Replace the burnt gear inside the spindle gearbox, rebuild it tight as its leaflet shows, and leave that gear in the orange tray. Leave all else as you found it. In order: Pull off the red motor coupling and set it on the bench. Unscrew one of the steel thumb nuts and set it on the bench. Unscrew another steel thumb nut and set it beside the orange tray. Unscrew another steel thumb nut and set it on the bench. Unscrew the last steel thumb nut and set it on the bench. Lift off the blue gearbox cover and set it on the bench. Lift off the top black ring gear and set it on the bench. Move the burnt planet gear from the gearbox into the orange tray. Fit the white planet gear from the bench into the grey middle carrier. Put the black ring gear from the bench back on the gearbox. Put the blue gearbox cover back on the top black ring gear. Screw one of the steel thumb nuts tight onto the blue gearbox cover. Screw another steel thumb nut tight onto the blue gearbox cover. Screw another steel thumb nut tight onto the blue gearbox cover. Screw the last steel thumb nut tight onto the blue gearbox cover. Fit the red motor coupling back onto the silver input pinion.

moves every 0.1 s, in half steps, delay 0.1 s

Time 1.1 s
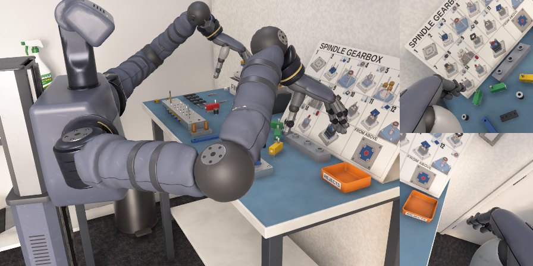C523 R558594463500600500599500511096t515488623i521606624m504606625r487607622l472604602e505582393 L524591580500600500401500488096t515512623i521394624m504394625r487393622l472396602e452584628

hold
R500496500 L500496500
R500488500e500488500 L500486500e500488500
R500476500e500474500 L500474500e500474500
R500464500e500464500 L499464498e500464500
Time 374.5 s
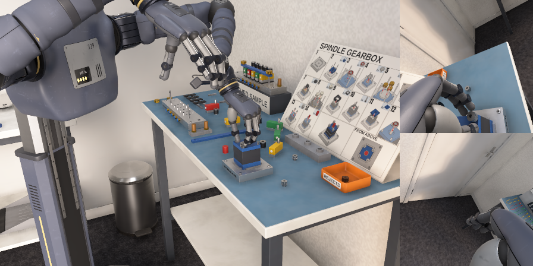C523 R494553431500600500587500451096t515488623i521606624m504606625r487607622l472604602e410540405 L524620513499600500422499562018t515470625i524437626m507437626r490460566l479461559e516546604

L501502497502394499500
L499502498502392499500e512516393
L497502499503392501500
Re500498500 L497502499503394501500e499500408
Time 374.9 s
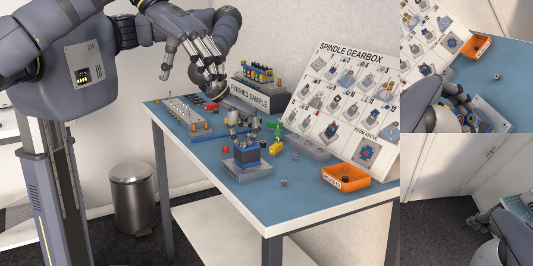C523 R494553430500600500587500451096t515488623i521606624m504606625r487607622l472604602e410540405 L524620512500600499401500485018t515470625i524437626m507437626r490460566l479461559e520550584

L497504499504394502500e492464407
L500504500503404501500e488454419
L500502500502430499500e489464449
L500502500501458502500e492478470
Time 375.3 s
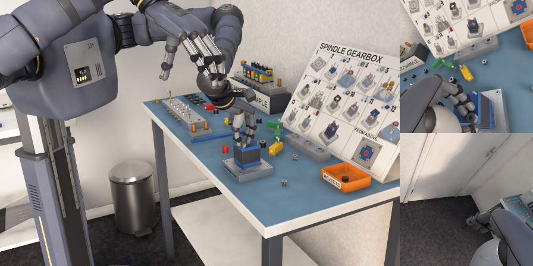C523 R494553430500600500587500451096t515488623i521606624m504606625r487607622l472604602e410540405 L524621512500600500440500420018t515470625i524437626m507437626r490460566l479461559e519546566

hold
L499500503500496500500
hold
hold
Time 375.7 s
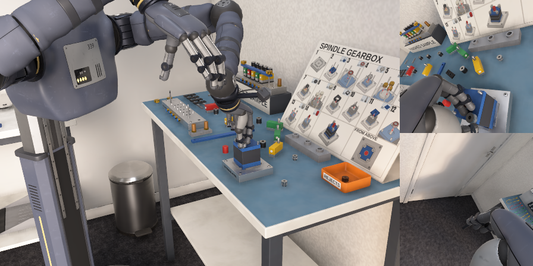C523 R494553431500600500587500451096t515488623i521606624m504606625r487607622l472604602e410540405 L524622512500600500456500410018t515470625i524437626m507437626r490460566l479461559e518543562

L501500497500504500500t500493500i500505500m500506500
L502500499500506500500
L500500500500514500500t500493500i500506500m499506500
L498500501500528500500t500498499i500506500m499501499
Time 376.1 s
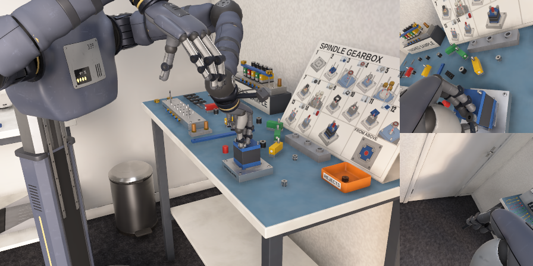C523 R494553430500600500587500451096t515488623i521606624m504606625r487607622l472604602e410540405 L524622512500600500454500411011t515466625i524440626m507441626r490460566l479461559e518543562

L499500503498560501500t501494499i500502500m500503499
L501500502498592501500t501490497i499503498m500504498r500499500e503470545
L498500501500606500500t500485496i499505498m500506498r500500497l500500498
L499500503500608500500t500483494i499506497m500506497e501476569
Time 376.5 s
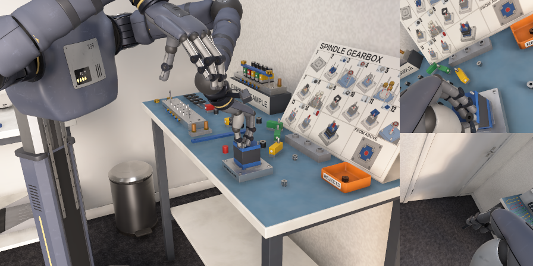C523 R494553430500600500587500451096t515488623i521606624m504606625r487607622l472604602e410540405 L524622512500600500420500440008t516466626i524442626m506442626r490460566l479461559e518539568

L501500502500606500500t499485495r500500497l501500497
L501500502498606501500r500500497
L501498502498606501500i498506498r500500497l501499498e491514612
L500498500498604501500t498486495r500500497l500500498e487530612
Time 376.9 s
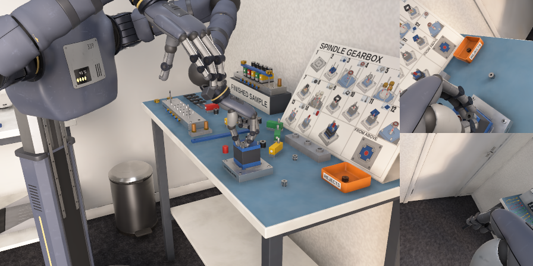C523 R494553430500600500587500451096t515488623i521606624m504606625r487607622l472604602e410540405 L524622512499600501401499517006t516464625i524442625m507442625r490460562l479461556e518536586

L500498500497598499500
L500500500497592499500t498487496r500499497l500500498
L500500500498578501500
L500498500498556501500e490464503
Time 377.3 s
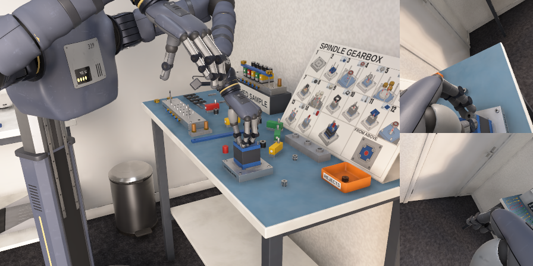C523 R494553431500600500587500451096t515488623i521606624m504606625r487607622l472604602e410540405 L524622513500600501440499580007t516463625i524442626m507442625r490460559l479460554e515538605

L499498498498542501500i499507498r499499499l500499498
L499500498500538500500
L500498500500536500500e498478485
L500498500500536500500m499507497r500499499l500499499e502510503
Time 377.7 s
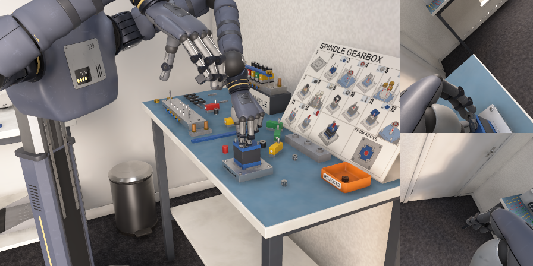C523 R494553430500600500587500451096t515488623i521606624m504606625r487607622l472604602e410540405 L524622513500600500474500596007t515464625i524443625m507442625r490459557l478459551e514530603

L500500500500542500500e506548522
L500500500500548500500e507574528
L500498500500550500500
L500498500498550501500
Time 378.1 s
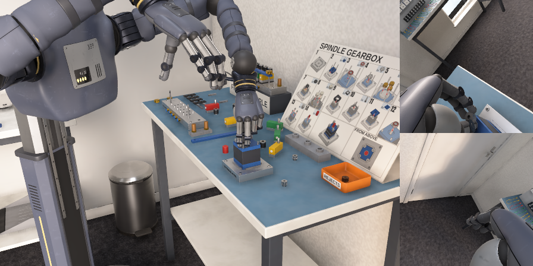C523 R494553431500600500587500451096t515488623i521606624m504606625r487607622l472604602e410540405 L524622513500600501505499600006t515464625i524443625m506442625r490458556l478458551e515538606

L500500500498560501500
L500500500500578500500
L499500498500592500500e519530438
L499500498500602500500
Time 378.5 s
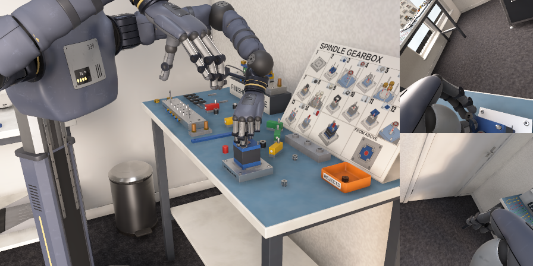C523 R494553430500600500587500451096t515488623i521606624m504606625r487607622l472604602e410540405 L524622513500600501550500586006t515464625i524443625m506442625r490458556l478458551e517549603

L499500498500608500500e517516407
L499500498500608500500
L497500499500608500500e506502399
L497500499502608499500t498486495m500506498r500499500
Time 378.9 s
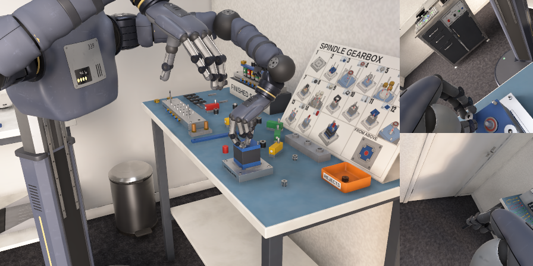C523 R494553430500600500587500451096t515488623i521606624m504606625r487607622l472604602e410540405 L524622513499600500597501525006t515464625i524443625m506442625r490458556l478458551e520554584

L497500499501610497500
L497500499501610497500e490486427
L498500501502600499500
L498498501503572498500
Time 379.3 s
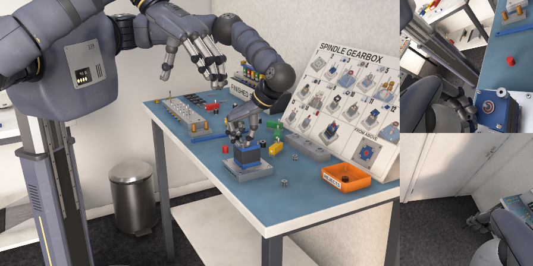C523 R494553430500600500587500451096t515488623i521606624m504606625r487607622l472604602e410540405 L524622512499600499584500445006t515464625i524443625m506443626r490457556l478458550e519553566

L498498501501544497500
L499500503501520497500
hold
hold
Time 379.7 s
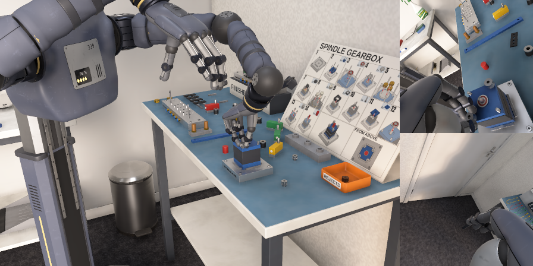C523 R494553430500600500587500451096t515488623i521606624m504606625r487607622l472604602e410540405 L524622512499600500558500418006t515464625i524443625m506443626r490457556l478458550e518551561

L498498501501498497500t498487496m500504498
L498496501501494497500t499494498i499502499m500502499
L499494503501482497500t500501500i500499500m500499500
L499494503501464497500t500502500i500498500m500498500e503496512
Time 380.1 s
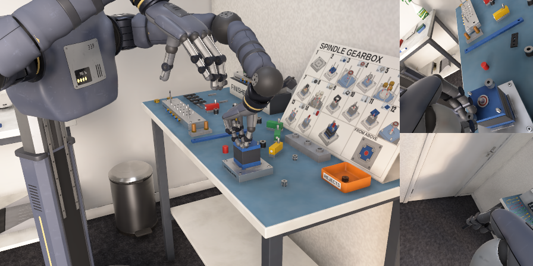C523 R494553430500600500587500451096t515488623i521606624m504606625r487607622l472604602e410540405 L524622512499600500559501419007t515465625i524443625m506443626r490457556l478458550e518552561

L498494501501434497500t500502500i500497500m500497500
L501496502499408498500t500503500i500496500m500496500e510506552
L502498503499396498500t500504499i500496500m500496500r500502502l500501501
L502500503500392500500t501502499r500501504l501502505e509502583
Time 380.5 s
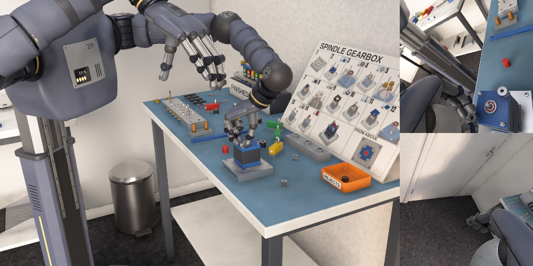C523 R493553430500600500587500451096t515488623i521606624m504606625r487607622l472604602e410540405 L524621512500600500589500455014t514468625i524440625m506439626r490457556l478458550e519552567

L502502503500390500500l500501504
L501500502499392498500t500499500r500501506l500500504e499496600
L499498503499392498500i499500500l500501504
L499498503500392500500r500501505l501501504e484484595
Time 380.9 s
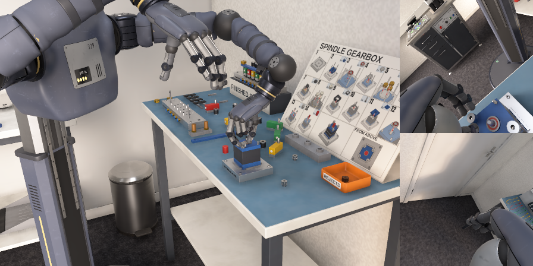C523 R494553430500600500587500451096t515488623i521606624m504606625r487607622l472604602e410540405 L524621512500600501594500534018t515470625i524437625m506437626r490459561l478460555e520552587

L501500502500396500500r500500502
L500500500499402498500r500500502e479464570
L498500501499418498500l500500501
L498498501497436499500
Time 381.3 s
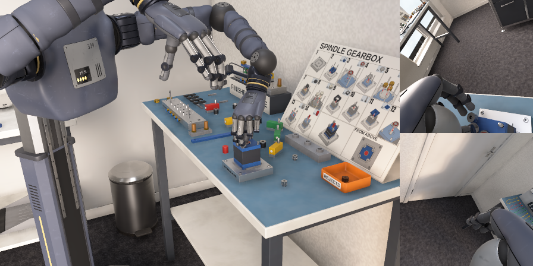C523 R494553431500600500587500451096t515488623i521606624m504606625r487607622l472604602e410540405 L524621513500600502542499591018t515469625i523437625m506437626r490460566l479461559e516547604

L497500499499446498500e491448505
L499500498499450498500
L500498500499452498500
L497500502500454500500e495468491
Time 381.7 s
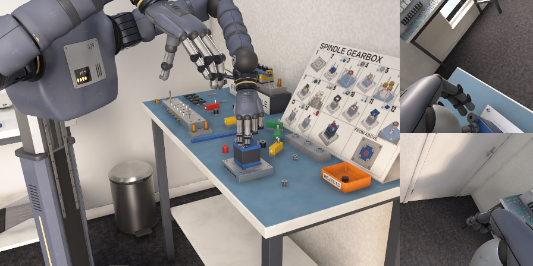C523 R494553431500600500587500451096t515488623i521606624m504606625r487607622l472604602e410540405 L524620513500600501499499600018t515469625i523437625m506437626r490460566l478461560e514537606

L496500500501456502500e500510507
L500500500500456500500e503542517
L503500501500454500500e504550519
L500500500500440500500e507558508
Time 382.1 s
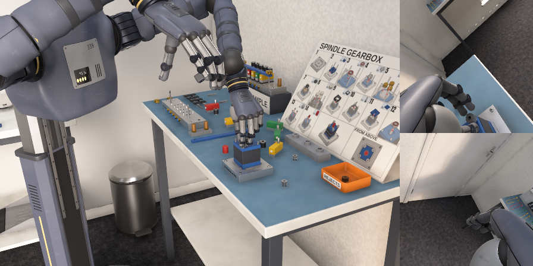C523 R494553430500600500587500451096t515488623i521606624m504606625r487607622l472604602e410540405 L524621513500600501465499594018t515469625i523437625m506437626r490460566l478461560e514537607

L500500500500418500500
L501500497499402498500
L500500496501396497500
L501500497502394499500e523510401
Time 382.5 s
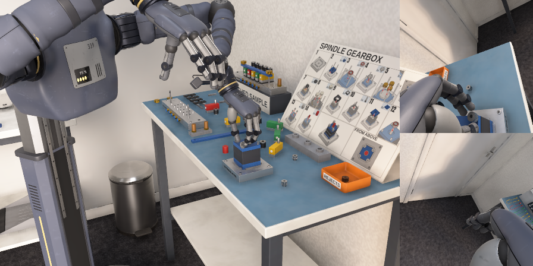C523 R494553431500600500587500451096t515488623i521606624m504606625r487607622l472604602e410540405 L524621513499600500419500559018t515469625i523437625m506437626r490460566l478461560e516547604

L499500498503392501500
L499500498503392501500
L497502499503394501500e505522405
Re503506501 L498504501503394501500e498490406
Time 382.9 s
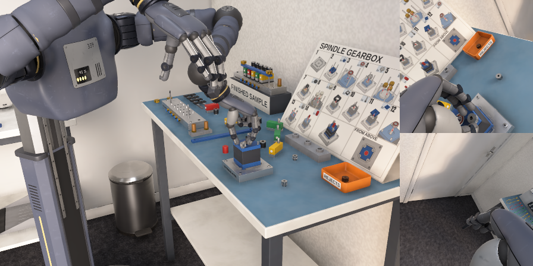C523 R494553430500600500587500451096t515488623i521606624m504606625r487607622l472604602e410539405 L524620512500600499402499481018t515469625i523437625m506437626r490460566l478461560e520551583

L498504501503392501500e490460404
L499502498503408501500e487452422
L499502498503436501500e489466449
L500502500501464502500
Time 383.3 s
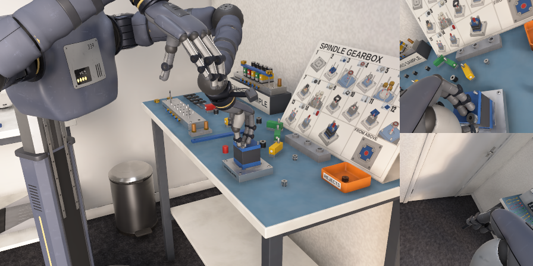C523 R494553430500600500587500451096t515488623i521606624m504606625r487607622l472604602e410540405 L524621512500600500442500418018t515469625i523437625m506437626r490460566l478461560e519546565

Le497490490
hold
hold
hold
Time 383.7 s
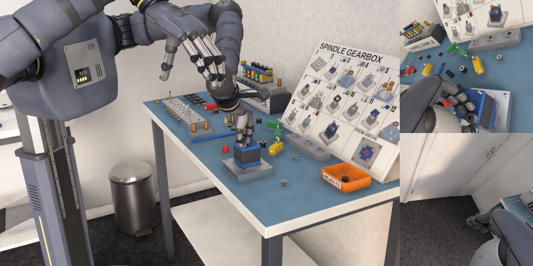C523 R494553431500600500587500451096t515488623i521606624m504606625r487607622l472604602e410540405 L524622512500600500456500410018t515469625i523437625m506437626r490460566l478461560e518543562

L500500500500502500500t500494500i500505500m501506500
L500500500500506500500
L500498500500514500500t500494500i500506500m500506500
L499498503500528500500t500500499i500506500m500502499
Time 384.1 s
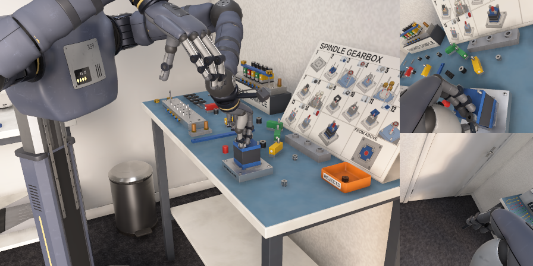C523 R494553430500600500587500451096t515488623i521606624m504606625r487607622l472604602e410540405 L524622512500600500454500411011t515466625i523440626m507441626r490460566l478461560e518543562

L499500503500560500500t500495498i500502499m500503498
L500500500500592500500t500490497i499503498m500504498r500500498l500500499
L498500501500606500500t501485496i499504498m499506498r500500497l501500497e503470556
L498500501500606500500i499505498r500500497
